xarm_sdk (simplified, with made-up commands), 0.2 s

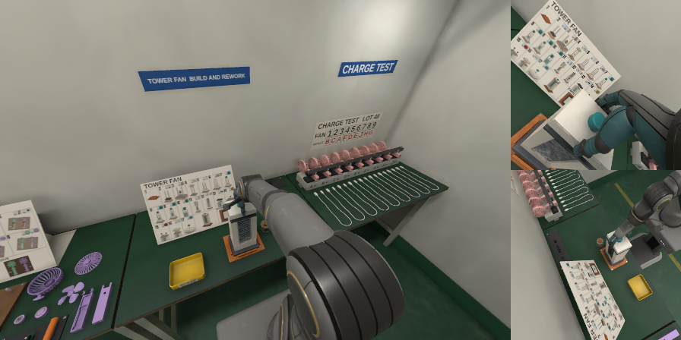R 453 23 270, 0 0 -100, 100 -1 0, 67, tips 13 1 105, 20 80 105, 5 80 105. Base. Camera 20 128 776, 75 -29 -60, -36 -93 0
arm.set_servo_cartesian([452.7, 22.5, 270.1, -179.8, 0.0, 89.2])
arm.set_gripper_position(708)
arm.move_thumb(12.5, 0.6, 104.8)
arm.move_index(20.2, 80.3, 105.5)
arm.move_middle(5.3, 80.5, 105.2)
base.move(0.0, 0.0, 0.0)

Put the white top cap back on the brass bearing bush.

arm.set_servo_cartesian([452.9, 22.4, 264.7, -179.8, 0.0, 89.0])
arm.set_gripper_position(550)
arm.move_thumb(15.9, 49.5, 93.8)
arm.move_index(18.1, 54.2, 104.7)
arm.move_middle(4.7, 55.4, 101.4)
base.move(0.1, 0.1, 0.0)
